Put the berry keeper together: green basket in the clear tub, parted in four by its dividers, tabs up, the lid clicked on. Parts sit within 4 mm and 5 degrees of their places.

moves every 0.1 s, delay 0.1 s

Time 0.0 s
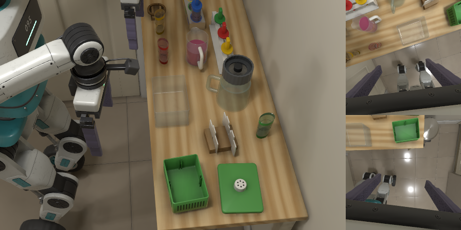C554 R456702391500600500492500400128e390649359 L471710482500600500492500400128e441654550

hold
B501500504
B505500515
B511500530
B516501544
R502501502 L501501502 B519501556
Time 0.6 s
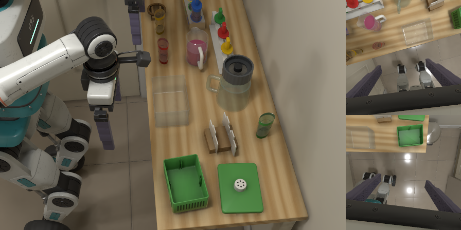C554 R464702397500600500498500400128e397649360 L474710489500600500498500400128e440654553

R501500502 B522501564
B524501569
B524502571
B523502569
B522501564
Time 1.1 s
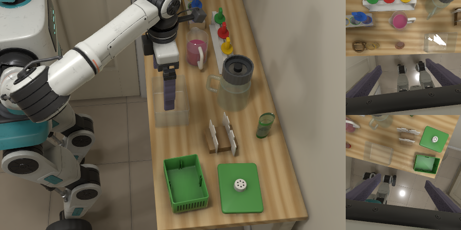C554 R497702430499600500526500403128e445649377 L479710521500600500526500403128e428654574

B519501556
B515501545
B510501531
L500499499 B506500516
R499500497
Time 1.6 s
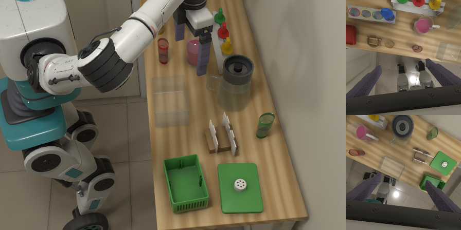C554 R509702451500600500540500408128e466649391 L479710538500600500540500408128e420654583

hold
R500500499
hold
hold
hold
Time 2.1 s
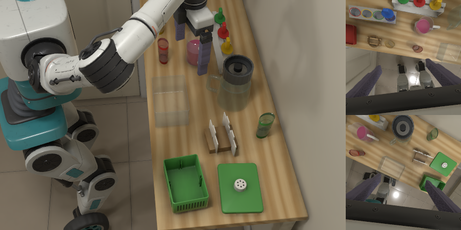C554 R509702450500600500540500408128e466649390 L479710538500600500540500408128e420654583

hold
hold
R499506493500504500460
R499512485500508500460
R499515480500512500460
R498515479500516500500
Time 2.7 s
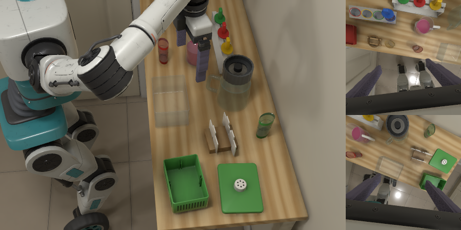C554 R509707444500600500529500404128e464652385 L479710538500600500540500408128e420654583

R498515479500518500500
R498515479500518500460
R499516479500518500460
R499516479500518500460
R498515479499518500460
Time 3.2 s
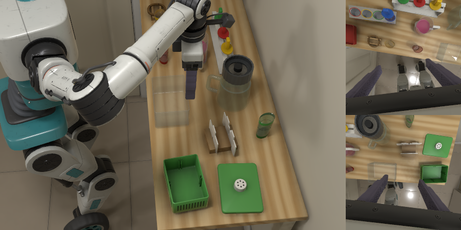C554 R508714434500600501498501400088e461658377 L479710538500600500540500408128e420654583

R498515479499518500460
R498515479500518500473
R498516479500518501500
R498516479499518501500
R499516479499518500500
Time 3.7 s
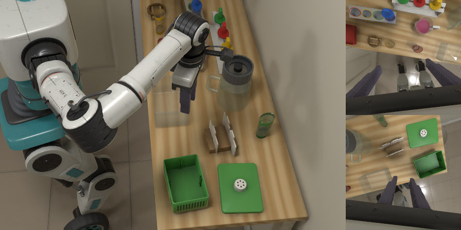C554 R507724421500600500461500408036e457670367 L479710538500600500540500408128e420654583

R499516479500518500500
R498516479500518500500
R498516479499518500500
R498516481499517500500
R499513485499513500500
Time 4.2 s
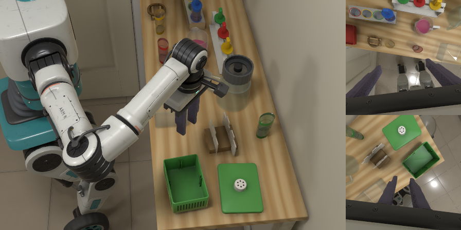C554 R506733410500600501432501427036e455690360 L479710538500600500540500408128e420654583

R499510490499509500500
R499508493499508500500e503526502
R499508493500508500500e498514499 Le500501500
R499510490500509501500e492507496
R499514487500512501500e489509495
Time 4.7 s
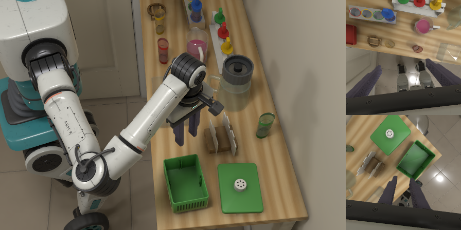C554 R506738405500600501421500439036e455703360 L479710538500600500540500408128e420654583

R499517485499515500500e489515496
R498519484499517500500e489519497
R498521485500518500500e489518498
R499523487500518500500e488516498
R499523490500517500500e489510498
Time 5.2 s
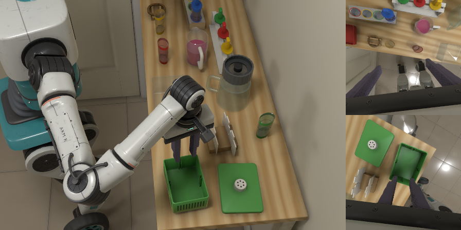C554 R505749397500600500405500468036e449712358 L479710538500600500540500408128e420654583

R500521494499512500500e490506497
R500517496499507500500e493505498
R500509499e496503499
hold
hold
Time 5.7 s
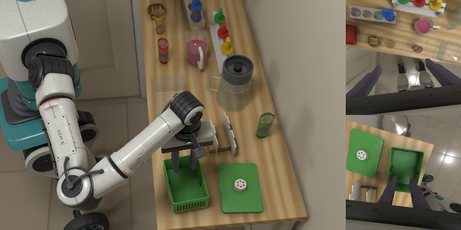C554 R505756395500600500402500480036e445714358 L479710538500600500540500408128e420654583

R500501500
R500507501
R500514502
R500520501
R500522500500500499526
R499518500
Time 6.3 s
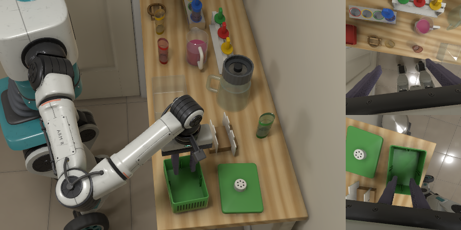C554 R505763396500600500402500480036e443716358 L479710538500600500540500408128e420654583

R500511500500500500539
R500505500
R501502500
R500501500
hold
hold
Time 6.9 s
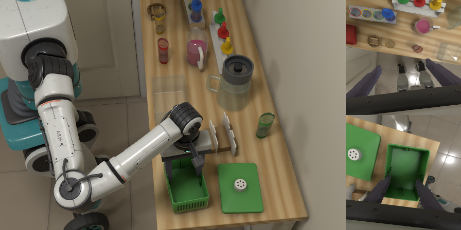C554 R505767396500600500402500480073e443717358 L479710538500600500540500408128e420654583

R500492500
R500481500
R500466500
R500456501
R499454507
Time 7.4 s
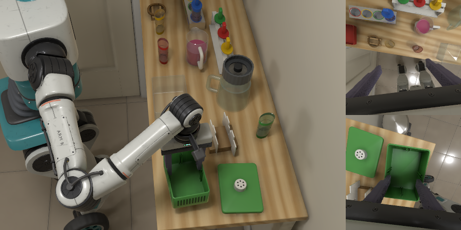C554 R505754396500600500402500480073e446714358 L479710538500600500540500408128e420654583

R498459515500501500500
R496471527
R494483539500501500500
R493492548500502500500
R493498553
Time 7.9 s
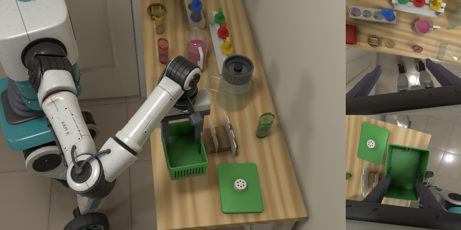C554 R503740410501600499402501482073e453702359 L479710538500600500540500408128e420654583

R493501554501502501500e523461516
R493501554501502500500e524461521
R493501555501502500500e525460527
R493500555e525462532
R493500555502502500500
